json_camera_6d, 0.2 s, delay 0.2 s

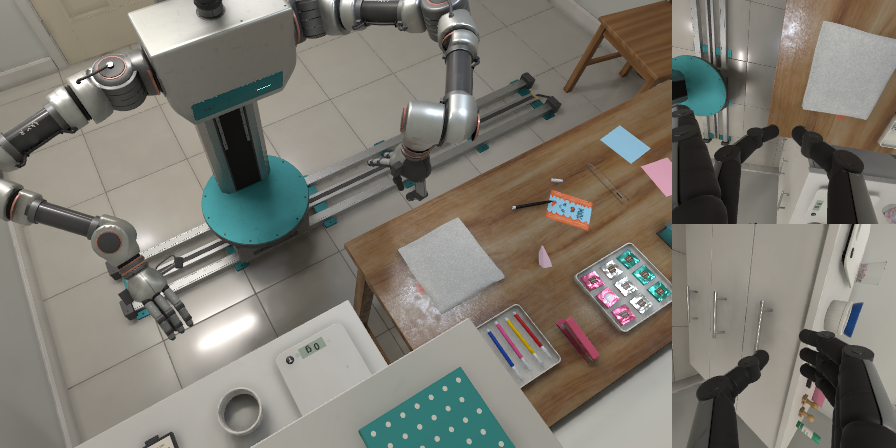R -361 230 1059, 51 84 20, 50 -10 -86, 35, tips 0 -27 145, 23 26 146, 0 26 146, -23 26 146. L 161 -80 1092, -1 49 87, 59 71 -39, 14, tips 0 18 144, 23 -100 132, 0 -13 146, -23 -103 129. Base. Camera 1857, 1 -49 -87
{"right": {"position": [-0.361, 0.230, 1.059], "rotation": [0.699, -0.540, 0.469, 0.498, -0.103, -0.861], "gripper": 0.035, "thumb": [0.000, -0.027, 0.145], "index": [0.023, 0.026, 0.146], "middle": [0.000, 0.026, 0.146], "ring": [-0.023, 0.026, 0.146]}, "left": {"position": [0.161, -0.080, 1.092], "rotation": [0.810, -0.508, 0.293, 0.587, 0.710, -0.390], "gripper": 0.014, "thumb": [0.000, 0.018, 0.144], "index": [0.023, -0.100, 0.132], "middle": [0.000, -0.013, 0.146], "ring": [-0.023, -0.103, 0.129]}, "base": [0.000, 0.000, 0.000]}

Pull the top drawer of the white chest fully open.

{"right": {"position": [-0.374, 0.258, 1.086], "rotation": [0.839, -0.451, 0.303, 0.281, -0.117, -0.953], "gripper": 0.036, "thumb": [0.000, -0.027, 0.145], "index": [0.023, 0.026, 0.146], "middle": [0.000, 0.026, 0.146], "ring": [-0.023, 0.026, 0.146]}, "left": {"position": [0.155, -0.076, 1.099], "rotation": [0.604, -0.694, 0.393, 0.797, 0.530, -0.289], "gripper": 0.016, "thumb": [0.000, 0.017, 0.145], "index": [0.023, -0.103, 0.129], "middle": [0.000, -0.016, 0.147], "ring": [-0.023, -0.103, 0.130]}, "base": [0.000, 0.000, 0.000]}
